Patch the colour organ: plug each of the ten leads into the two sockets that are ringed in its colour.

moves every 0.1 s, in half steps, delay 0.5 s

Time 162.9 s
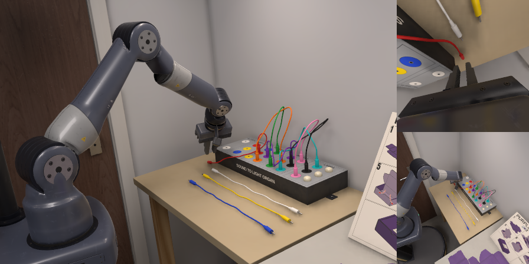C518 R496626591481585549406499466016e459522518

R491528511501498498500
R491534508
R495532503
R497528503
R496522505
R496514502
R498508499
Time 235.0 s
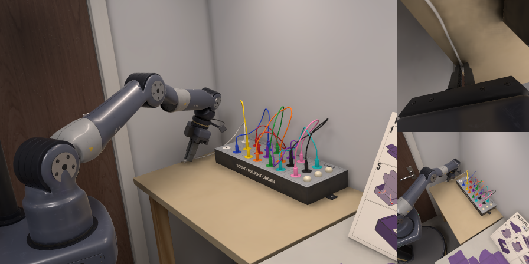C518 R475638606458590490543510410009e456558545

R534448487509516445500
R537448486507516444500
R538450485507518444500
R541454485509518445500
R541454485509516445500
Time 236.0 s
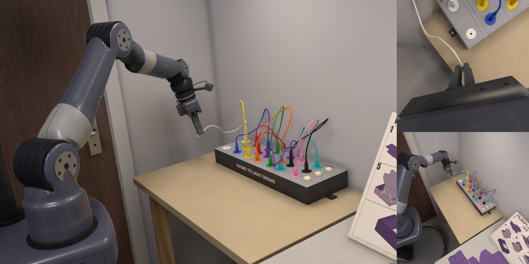C518 R491611600529596502522495403009e439519532

R541500485507516451500
R530532491506512458500
R517554496504508473500
R507562495503504487500
R501556496
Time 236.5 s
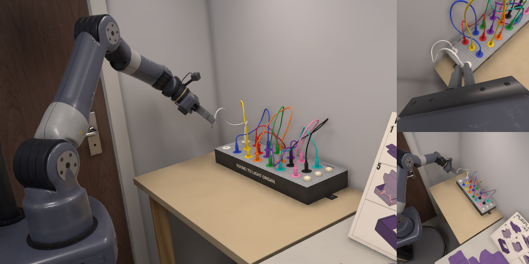C518 R504600596573569499503495400009e433516531

R500546497
R500526497500500500500
R500508497
hold
hold
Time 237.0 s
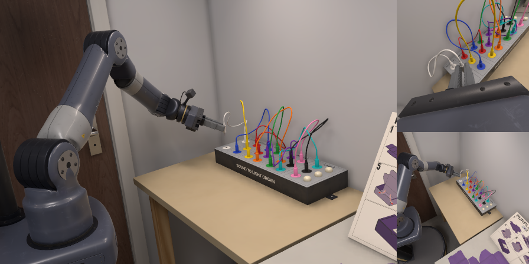C518 R511609594590543494493500400009e435527540

hold
R498504499
R500510500
R500512500
R500512497
R500512497
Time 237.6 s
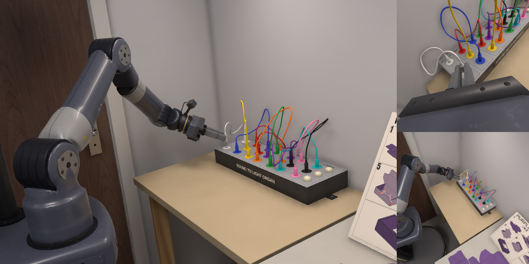C518 R511616594590542494493500400009e436531543

R500510497
R498506499
hold
hold
hold
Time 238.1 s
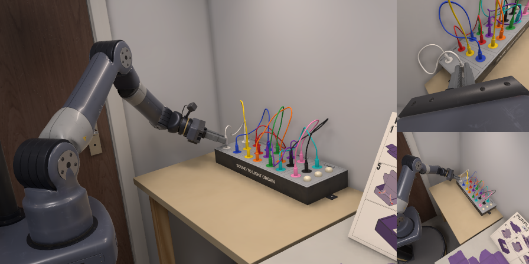C518 R511619595590542493493500400009e436533544

hold
R498516499
R500526497
R500526497
R500526497
R500520497
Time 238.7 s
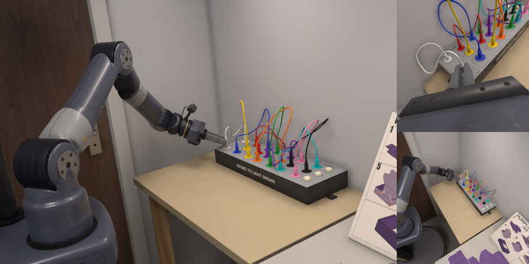C518 R511619595591542493493500400009e436534544

hold
R500514497
R500508497
R500502497
R500498497
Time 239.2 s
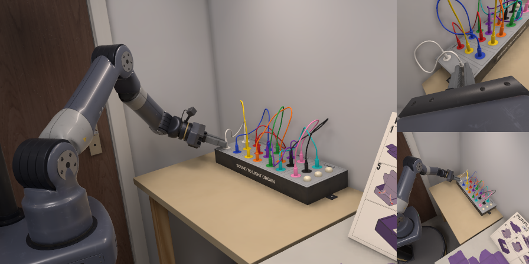C518 R511622595591540493493500400009e437536546

hold
hold
hold
R498496499500500500510
hold
hold
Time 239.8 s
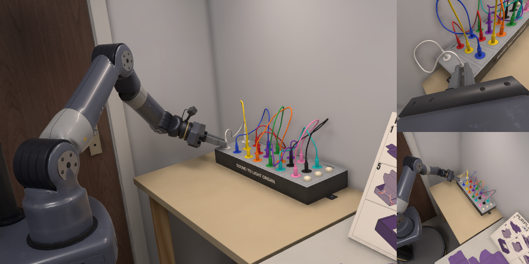C518 R511622595591542494493500400009e437535545

hold
R491488495
R475468495
R461446484500498503500
R455426460499494507500
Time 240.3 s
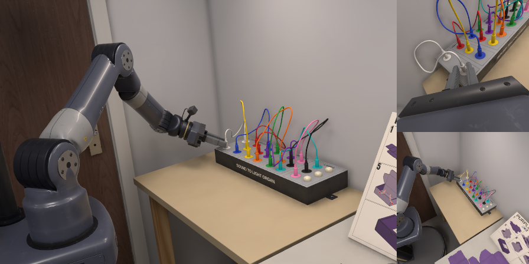C518 R511621595590542494493500400019e436535545

R457422436499486514500
R463430416498476522500
R472444402497470529521
R477454393497468532500
R481466397497472529500
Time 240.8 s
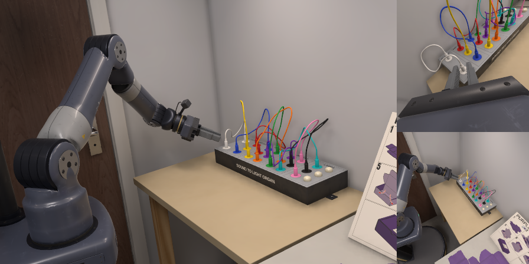C518 R505613592590544495494500400019e433529542

R486474403497476523500
R491482423497484516500
R494488441
R496496463
R500498484500500500500
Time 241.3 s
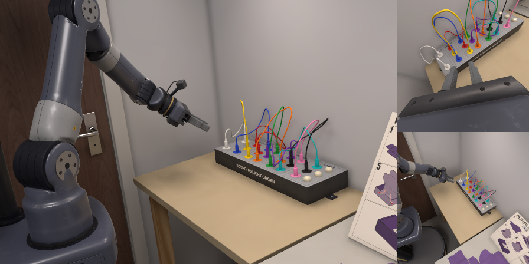C518 R496597567576563515520499402034e426500512

R501500496
hold
hold
hold
hold
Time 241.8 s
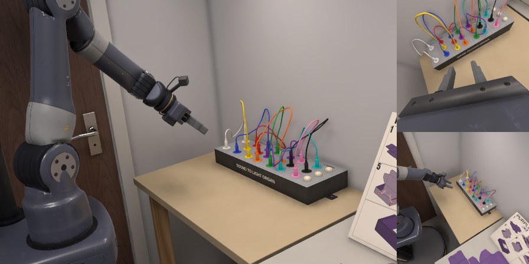C518 R494594551568570521529500404040e421492492

hold
R501500498
hold
hold
hold
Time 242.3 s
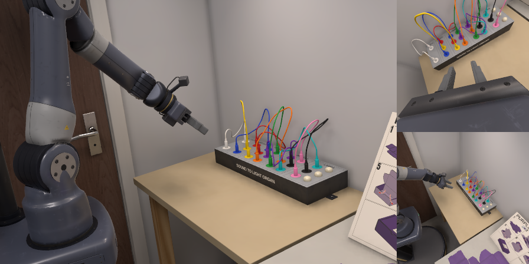C518 R494594551568570521529500404040e421492491

hold
hold
hold
hold
hold
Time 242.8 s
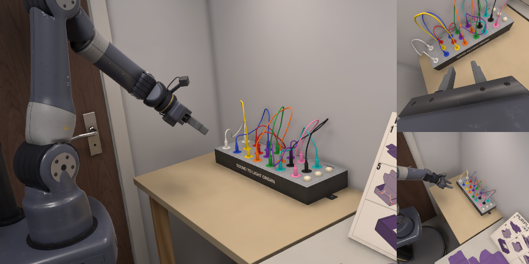C518 R494594551568570521529500404040e421492492

done
